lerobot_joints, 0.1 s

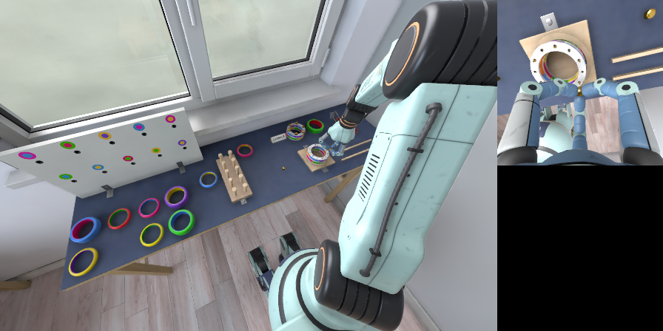R joints 43 23 105 11 45 83, 330 -326 75, 0 0 -100, -69 -72 0, 7, tips 0 -12 131, 10 5 132, -10 5 132. Torso joints 183. Base. Camera 43 183 640, 51 -22 -83, -39 -92 0
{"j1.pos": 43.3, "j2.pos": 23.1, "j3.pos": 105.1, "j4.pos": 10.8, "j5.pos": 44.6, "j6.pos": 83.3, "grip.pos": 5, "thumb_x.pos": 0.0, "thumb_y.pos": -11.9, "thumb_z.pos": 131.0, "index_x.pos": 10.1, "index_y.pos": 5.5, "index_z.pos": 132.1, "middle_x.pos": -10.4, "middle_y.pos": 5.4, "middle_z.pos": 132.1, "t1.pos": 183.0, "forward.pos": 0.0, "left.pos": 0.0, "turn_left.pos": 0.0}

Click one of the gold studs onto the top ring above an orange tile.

{"j1.pos": 43.2, "j2.pos": 23.3, "j3.pos": 106.1, "j4.pos": 11.1, "j5.pos": 43.2, "j6.pos": 83.1, "grip.pos": 0, "thumb_x.pos": 0.0, "thumb_y.pos": -7.4, "thumb_z.pos": 128.0, "index_x.pos": 2.3, "index_y.pos": 1.4, "index_z.pos": 126.8, "middle_x.pos": -2.5, "middle_y.pos": 1.4, "middle_z.pos": 126.8, "t1.pos": 183.0, "forward.pos": 0.0, "left.pos": -0.1, "turn_left.pos": 0.0}
